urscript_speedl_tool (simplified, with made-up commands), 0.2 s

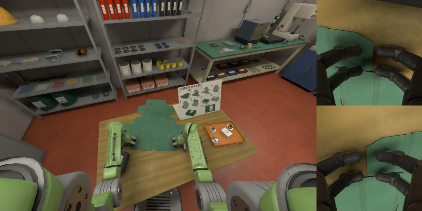R 153 814 302, -17 98 1, -98 -18 2, 20, tips 18 -18 131, 18 17 131, -18 17 131, -18 -17 131. L -217 814 310, 17 99 0, -98 17 2, 20, tips 18 18 131, 18 -18 130, -18 -18 130, -18 18 131. Base. Camera 817, 0 76 65, 100 0 0

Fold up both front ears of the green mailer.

right: speedl(in_tool([0.001, 0.001, 0.019, 0.00, 0.00, 0.00]), a=5)
right: rq_move(215)
right: set_thumb([0.000, 0.000, 0.000])
right: set_index([0.000, 0.000, 0.000])
right: set_middle([0.000, 0.000, 0.000])
right: set_ring([0.000, 0.000, 0.000])
left: speedl(in_tool([0.002, 0.000, 0.024, 0.00, 0.00, 0.00]), a=5)
left: rq_move(215)
left: set_thumb([0.000, 0.000, 0.000])
left: set_index([0.000, 0.000, 0.000])
left: set_middle([0.000, 0.000, 0.000])
left: set_ring([0.000, 0.000, 0.000])
set_base([0.000, 0.000, 0.00])
